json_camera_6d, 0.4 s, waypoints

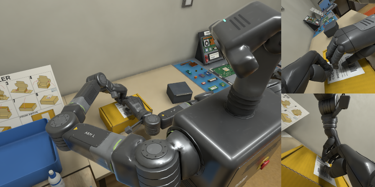R -75 70 987, -39 14 91, -36 -93 -1, 11, tips 15 36 124, 21 62 125, 4 62 125, -12 62 122, -27 65 109. L -103 46 1022, 3 73 69, -74 47 -47, 0, tips 13 -43 123, 22 -47 125, 4 -50 125, -12 -51 122, -28 -53 109. Base. Camera 1566, 2 -76 -65
{"right": {"position": [-0.075, 0.070, 0.987], "rotation": [-0.849, 0.327, -0.415, -0.356, -0.934, -0.007], "gripper": 0.011, "thumb": [0.015, 0.036, 0.124], "index": [0.021, 0.062, 0.125], "middle": [0.004, 0.062, 0.125], "ring": [-0.012, 0.062, 0.122], "little": [-0.027, 0.065, 0.109]}, "left": {"position": [-0.103, 0.046, 1.022], "rotation": [0.668, 0.497, -0.554, -0.743, 0.472, -0.474], "gripper": 0.000, "thumb": [0.013, -0.043, 0.123], "index": [0.022, -0.047, 0.125], "middle": [0.004, -0.050, 0.125], "ring": [-0.012, -0.051, 0.122], "little": [-0.028, -0.053, 0.109]}, "base": [0.000, 0.000, 0.000]}

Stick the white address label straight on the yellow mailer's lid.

{"right": {"position": [-0.063, 0.087, 0.977], "rotation": [-0.849, 0.329, -0.414, -0.359, -0.933, -0.004], "gripper": 0.022, "thumb": [0.014, 0.025, 0.125], "index": [0.021, 0.062, 0.125], "middle": [0.004, 0.062, 0.125], "ring": [-0.012, 0.062, 0.122], "little": [-0.027, 0.065, 0.109]}, "left": {"position": [-0.103, 0.051, 1.026], "rotation": [0.666, 0.498, -0.556, -0.746, 0.473, -0.469], "gripper": 0.000, "thumb": [0.016, -0.054, 0.118], "index": [0.021, -0.043, 0.123], "middle": [0.004, -0.047, 0.124], "ring": [-0.012, -0.050, 0.122], "little": [-0.028, -0.053, 0.110]}, "base": [0.000, 0.000, 0.000]}
